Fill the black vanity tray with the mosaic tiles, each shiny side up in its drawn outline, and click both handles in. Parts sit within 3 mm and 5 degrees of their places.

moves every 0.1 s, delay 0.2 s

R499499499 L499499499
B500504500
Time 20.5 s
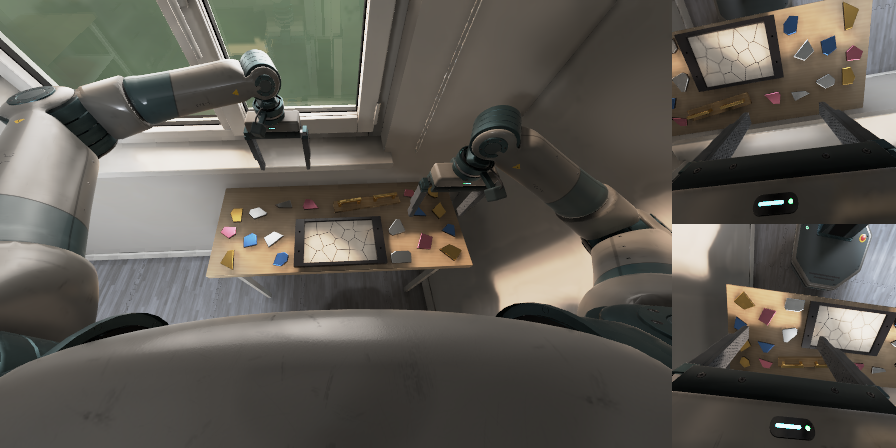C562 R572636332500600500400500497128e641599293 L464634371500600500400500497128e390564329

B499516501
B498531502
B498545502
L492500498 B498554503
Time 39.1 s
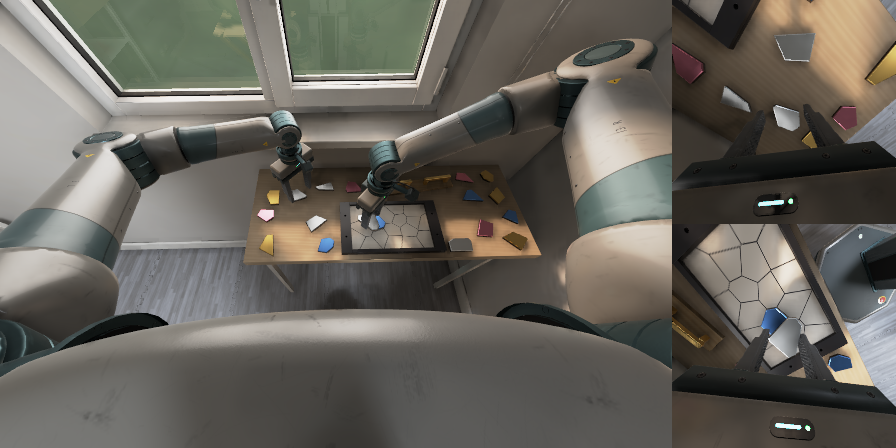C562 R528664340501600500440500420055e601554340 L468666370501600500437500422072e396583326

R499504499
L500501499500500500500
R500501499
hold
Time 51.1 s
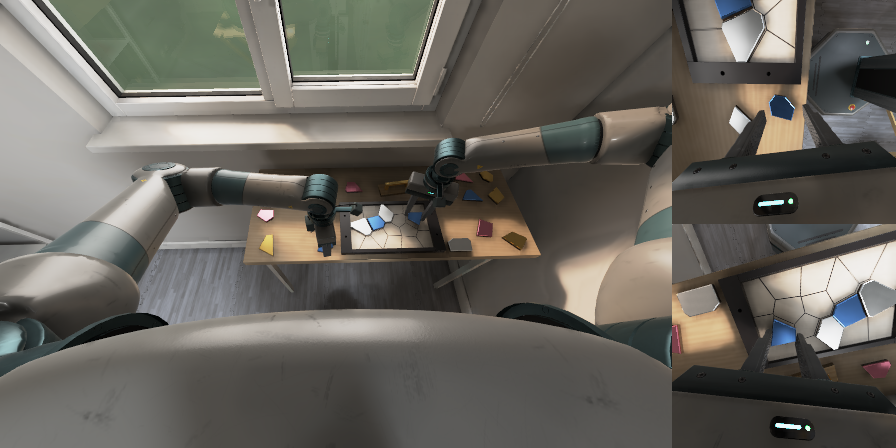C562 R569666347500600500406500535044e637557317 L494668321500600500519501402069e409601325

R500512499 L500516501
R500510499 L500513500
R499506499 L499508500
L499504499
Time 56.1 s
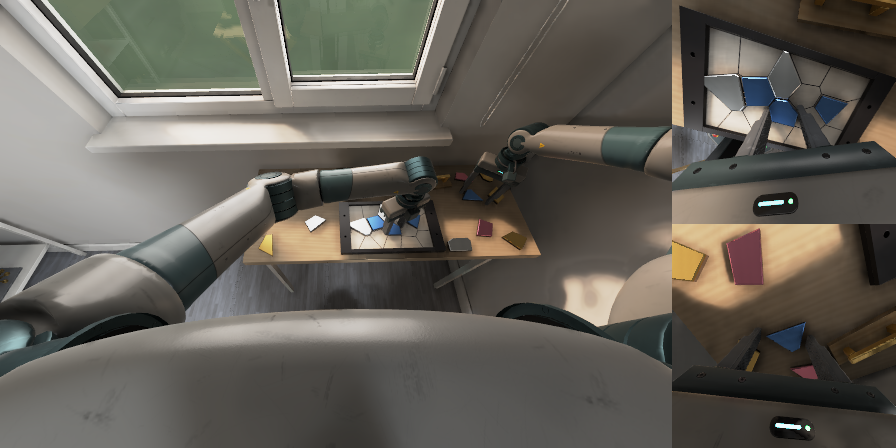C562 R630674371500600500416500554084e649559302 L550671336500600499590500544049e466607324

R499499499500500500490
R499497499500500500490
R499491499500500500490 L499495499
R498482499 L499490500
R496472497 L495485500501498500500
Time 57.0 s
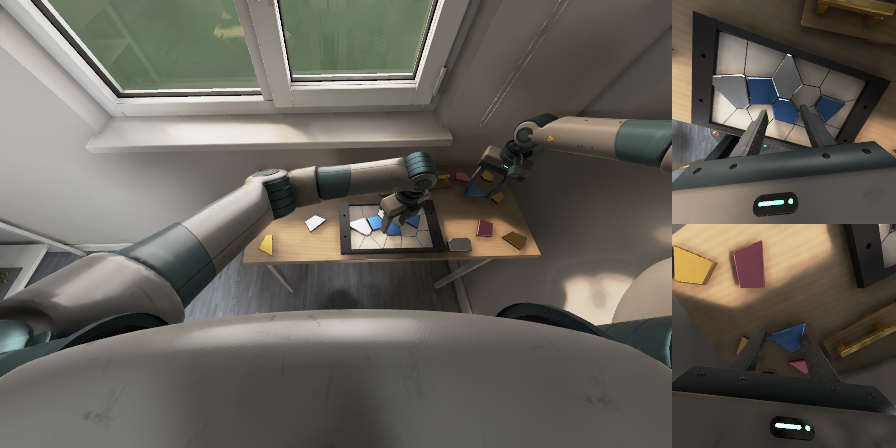C562 R629666370500600501416500554064e650555300 L548667337500600500589500546076e465606325

R431495466500498500500 L423498506500478500500e427500507
R425497462500498500500 L416499506500476500500e420499503
R423498461499497500500 L414499506499475500500
R423499460 L414499506499475500500
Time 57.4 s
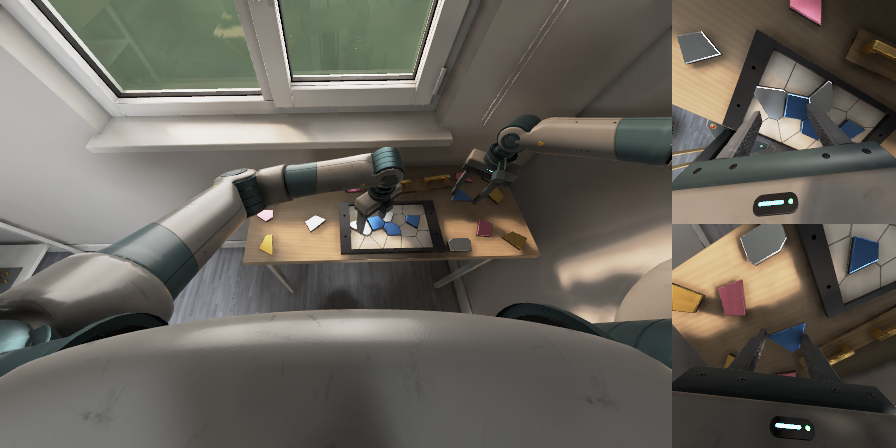C562 R607662360501600501415500552064e651552300 L524665339500600501575499566085e440607327

R423499460499498501500 L415500506499475501500
R423499460500498501500e473508532 L421501506499477501500
R422499460500497501500e468510536 L430502505500480501500
R422499461e461510541 L449504502500486501500
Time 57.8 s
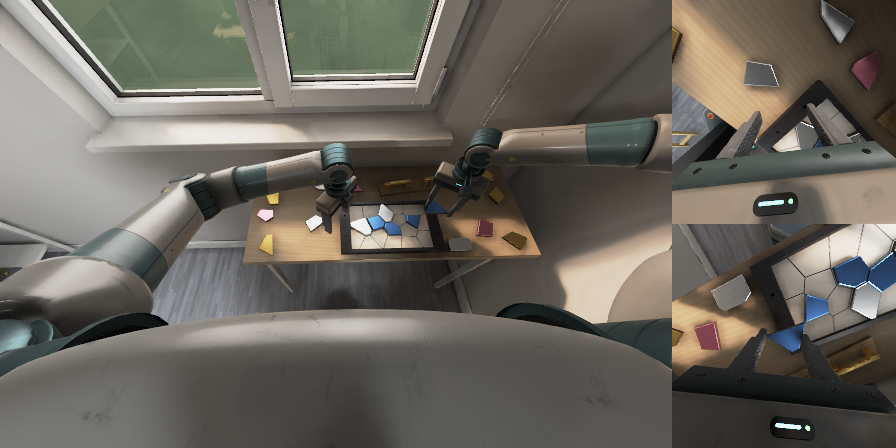C562 R585662349501600500414501551064e647553306 L500665341501600500556500583085e420608323

R423499461500498501500 L468504501500491500500
R423499461500498501500 L485504500
R425499462500498501500 L494504500
R430501464499498500500e440521540
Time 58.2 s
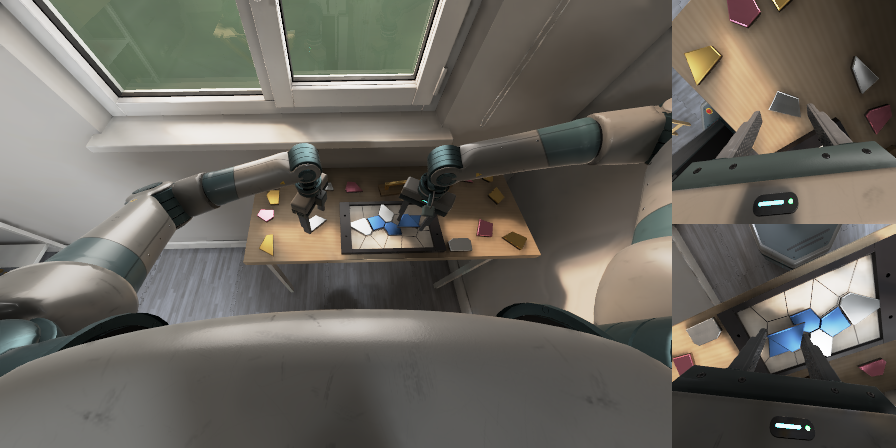C562 R560662336501600501413500548064e636556318 L484666342500600500542500591085e404608317

R438503468500498500500e444520534
R455505476e456515524
R472507484e472514513
R487507492
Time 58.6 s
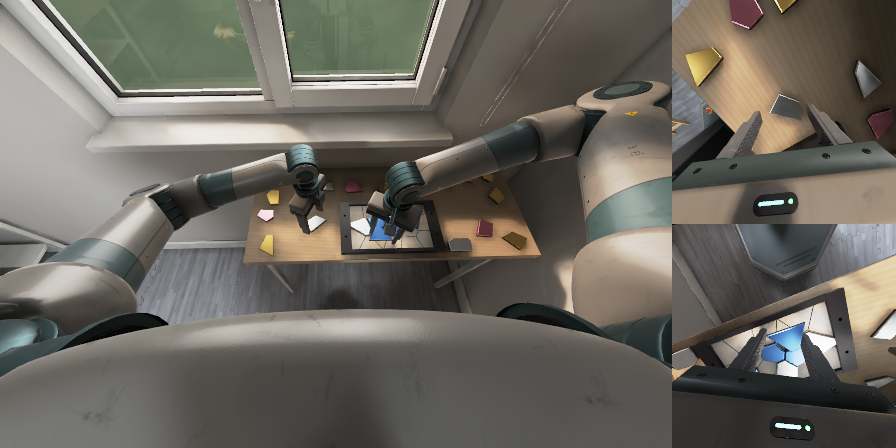C562 R536663324501600501411501546064e613564333 L483667342500600500541500591085e403609316

R495506496
hold
R500502500
hold
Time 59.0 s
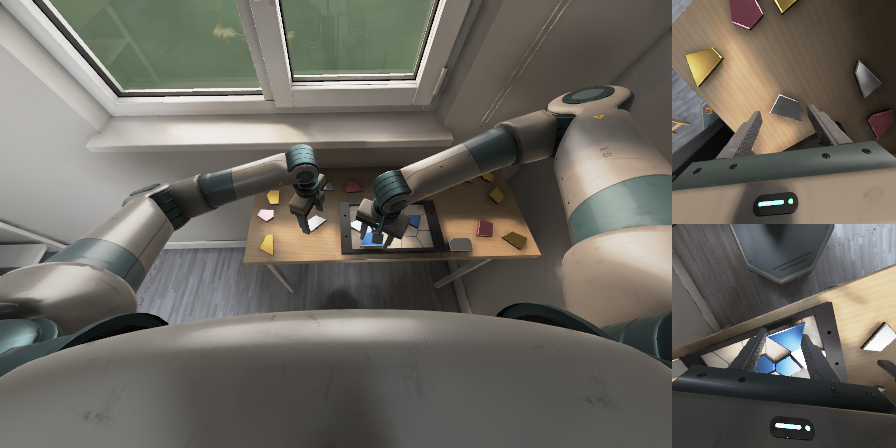C562 R533665322501600501411500546064e610567335 L483667342500600500541500591085e403609316

hold
R500499499
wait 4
R500500499 L501500499
hold
hold
hold
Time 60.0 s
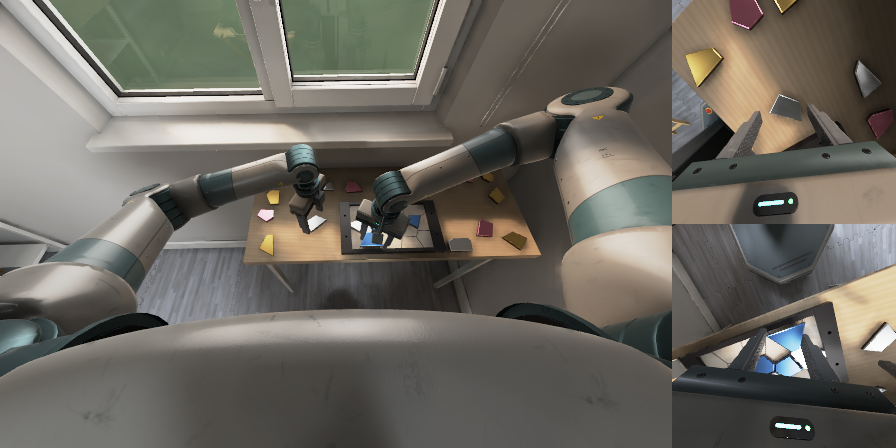C562 R533666322501600501411500546064e610567335 L483667342500600500541500591085e403609316

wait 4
R501502499500499500500 L499504500
R502506499 L499510500
R502509499 L499515500
R501509499 L500516500
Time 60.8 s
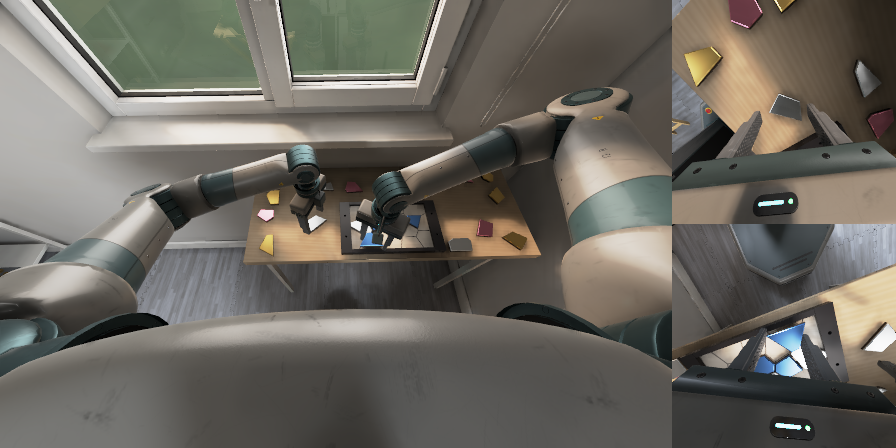C562 R533666322501600501411500546064e610568334 L484668342500600500541500591085e403609316

R500507499 L500512499
L500508499
R499502499 L500504499
R499501499500500500510 L500501499500500500460
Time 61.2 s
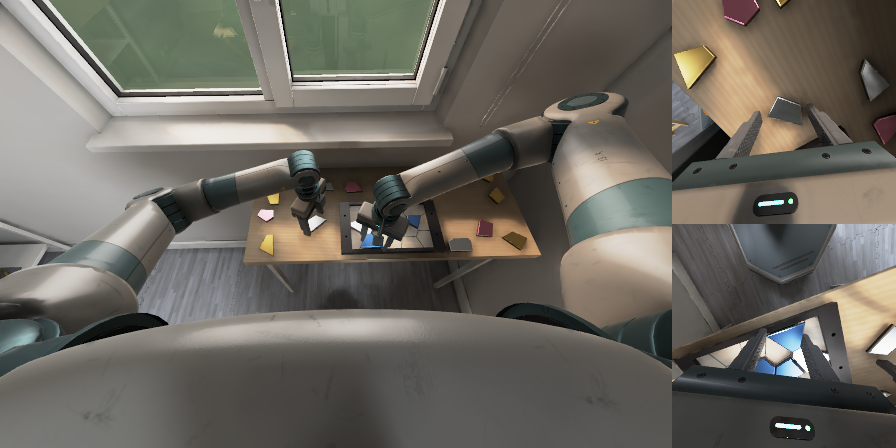C562 R534669322501600500411500545064e610569334 L483673342500600500541500591085e403611315

L500500499500500500460
L500499499500500500460
R500499499 L500499499500500500490
R500498499 L500498499500500500490
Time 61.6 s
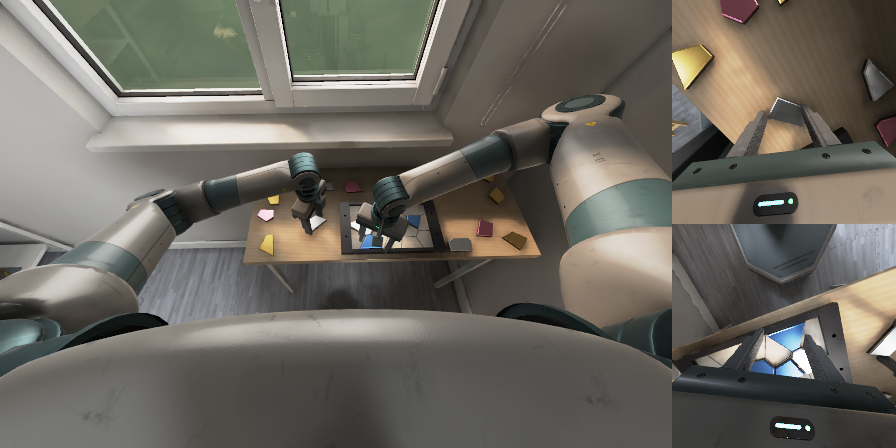C562 R533670322501600500411500545074e610570334 L483674342500600500541500591065e403611314

R500495499 L500491499500500500490
R501492499 L500483499
R504488499 L503473498500501500500
R510486499500501500506 L510469497500503500500
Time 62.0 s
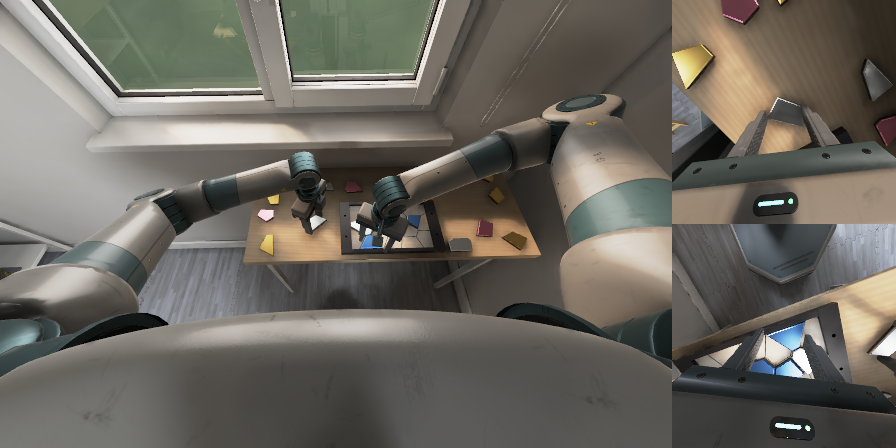C562 R533669322501600500411500545074e610570334 L484673342500600500541500591065e404611315

R526488500500504500500 L527473493500507500500
R543491501500507500500 L545481489500511501500
R562496501500509500500e559483464 L563491483500516501500
R574498501500511500500 L576495481500519500500
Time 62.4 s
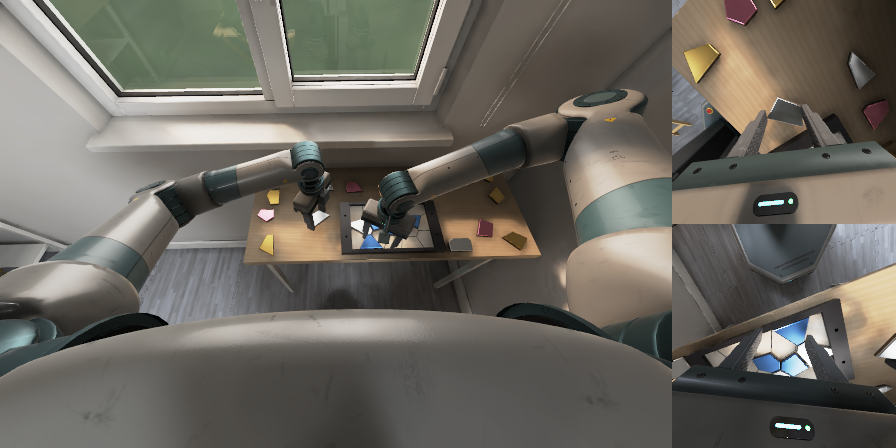C562 R541665322501600500412500548080e618566330 L491663341500600500547500588065e410608319

R580499501500512500500 L582498479500521500500e574497518
R582499501500513500500 L584498479500521499500e576484521
R582499501500513500500 L583499479501521499500e577479518
R581499502500513499500 L582498480501521499500
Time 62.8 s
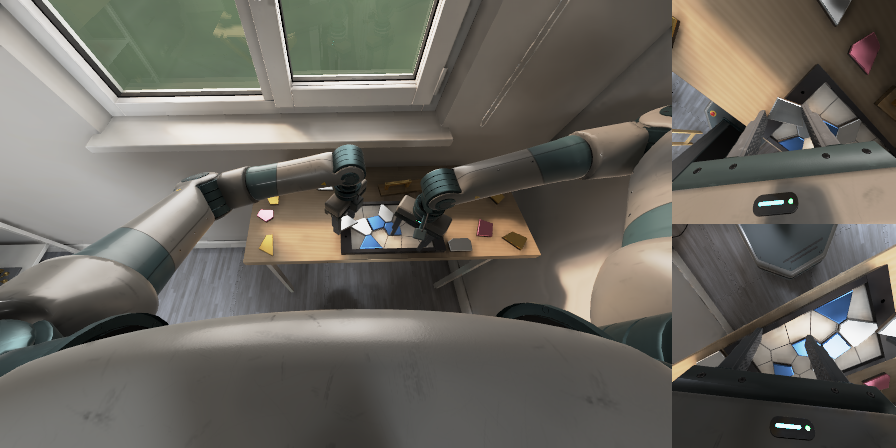C562 R565665323500600500419500559080e640560313 L516663335499600499566501575065e433607326

R581499502500513499500 L582499479501521499500
R581499501500513499500 L581499479500521499500
R581499501500513499500 L576500481500519499500
R581499501500512499500 L566502483500517499500
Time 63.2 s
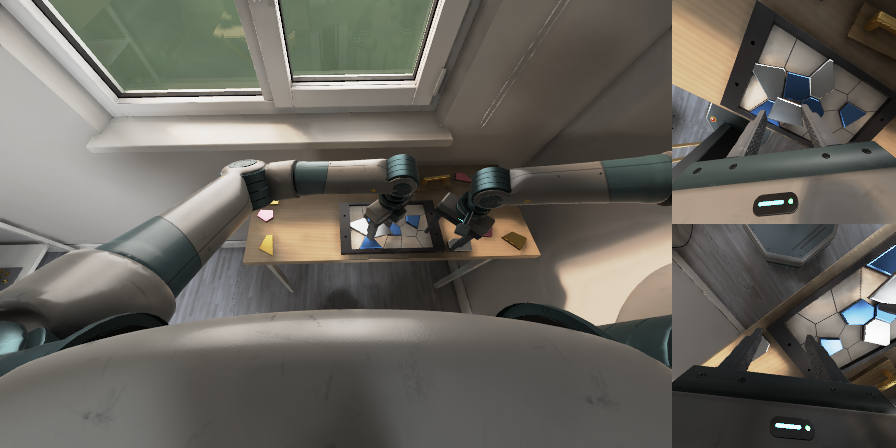C562 R592665324500600500429500571080e657556290 L543663328499600499582501558065e459602328

R581499501500512499500 L548504487501512499500
R581498502500513499500 L529506492501507499500
R581498502501513499500 L513506496
R580498502501513499500 L504505498500501499500
